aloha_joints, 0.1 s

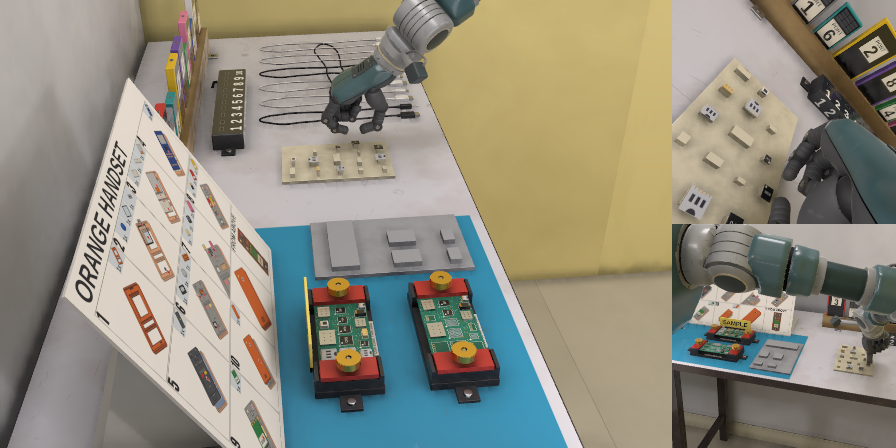R joints 43 79 -71 97 40 -37 45, 504 -449 28, 0 -17 -99, 100 -7 1, 8, tips 17 31 106, 18 63 108, 7 43 74, -10 41 65, -22 39 60. Torso joints 706. Base. Camera 631 740 616, -7 -84 -54, -100 9 -2
[0.751, 1.378, -1.247, 1.691, 0.690, -0.645, 0.791, 0.08, 0.017, 0.031, 0.106, 0.018, 0.063, 0.108, 0.007, 0.043, 0.074, -0.010, 0.041, 0.065, -0.022, 0.039, 0.060, 0.706, 0.000, 0.000, 0.000]

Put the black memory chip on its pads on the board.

[0.746, 1.373, -1.247, 1.691, 0.672, -0.646, 0.806, 0.08, 0.017, 0.030, 0.106, 0.017, 0.063, 0.108, 0.006, 0.043, 0.073, -0.010, 0.041, 0.066, -0.021, 0.039, 0.060, 0.706, 0.000, 0.000, 0.000]
